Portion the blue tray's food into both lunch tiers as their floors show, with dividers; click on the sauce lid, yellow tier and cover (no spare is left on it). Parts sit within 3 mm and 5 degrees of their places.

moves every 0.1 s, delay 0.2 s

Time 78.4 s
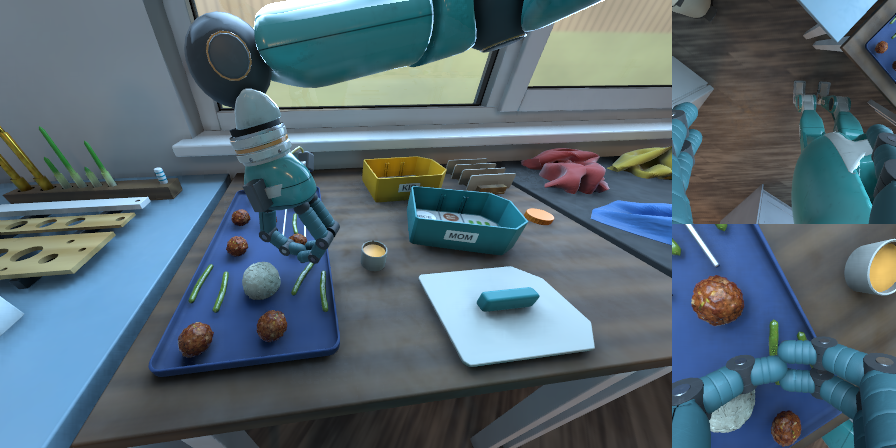C535 R489557312523597491591476465000t500493628i512504630m488504630e546485338 L424461221500600500570500571126t500575645i512426647m488426647e404424152 E454536

hold
hold
hold
hold
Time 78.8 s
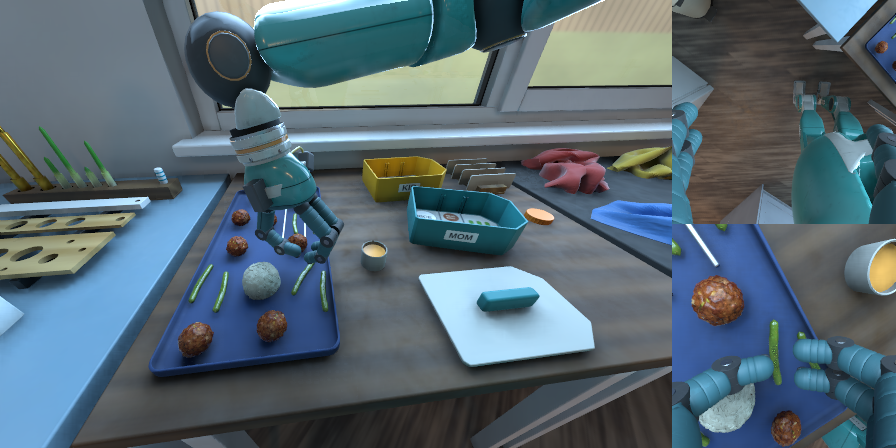C535 R489557312523597491591476465015t500483629i512515631m488515631e546485338 L424461221500600500570500571126t500575645i512426647m488426647e404424152 E454536

R500497500
R500493500
R500490500
R500489500
R500482500501500501500
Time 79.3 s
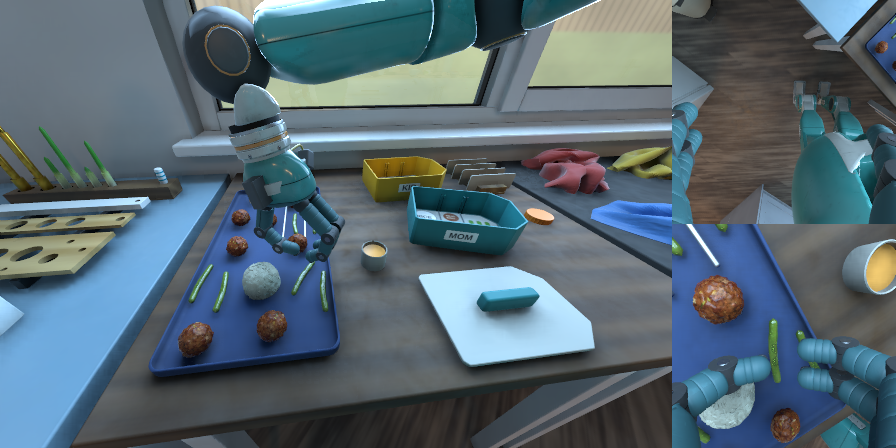C535 R489556312523597491591476465018t500482629i512517631m488517631e546485338 L424461221500600500570500571126t500575645i512426647m488426647e404424152 E454536

R499473500501500503500t500499501i500501500m500501500
R489474500504500510500t500490501i500509500m500510500
R476484500507500520500t500483503i500518504m500518504
R470492500509500525500t500482509i500525515m500525515
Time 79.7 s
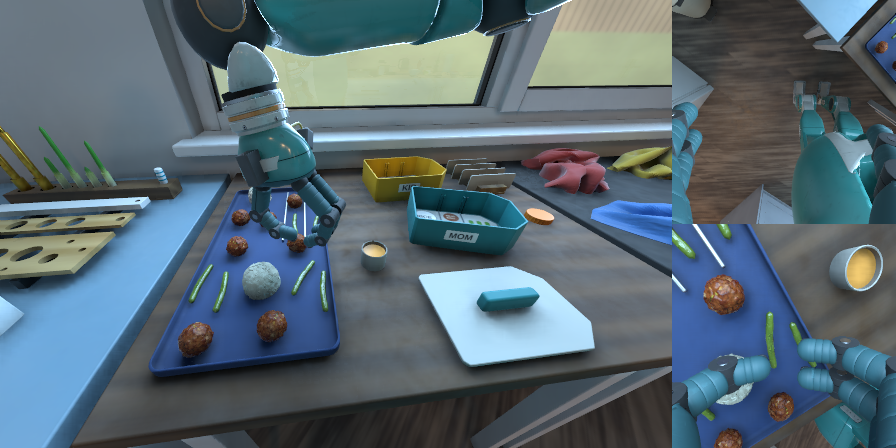C535 R489548312520598492591478465018t500482629i512517631m488517631e547480339 L424461221500600500570500571126t500575645i512426647m488426647e404424152 E454536

R471495500508500524500t500477515i500526515m500526515
R476496500506500519500t500473512i500524510m500524510
R483497500505500513500t500470507i500525503m500525503
R491499500503500507500t500473502i500525501m500525501
